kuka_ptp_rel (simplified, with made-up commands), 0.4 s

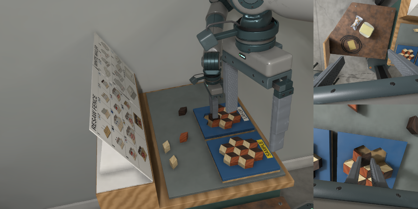R joints 55 78 -92 126 -119 66 -111, 372 -427 79, 0 0 -100, -26 -97 0, 26. L joints 120 31 -102 82 -65 98 -130, 646 197 549, 0 0 -100, 0 -100 0, 128. Torso joints 926. Base. Camera 965 610 955, -26 -79 -56, -91 39 -13

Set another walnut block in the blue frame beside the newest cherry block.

R: PTP_REL {A1 2.08, A2 -0.42, A3 -3.25, A4 -0.49, A5 -0.95, A6 -1.13, A7 0.76}
R: GRIP(40.9)
L: PTP_REL {A1 0.05, A2 -0.01, A3 0.02, A4 -0.03, A5 0.03, A6 0.06, A7 -0.01}
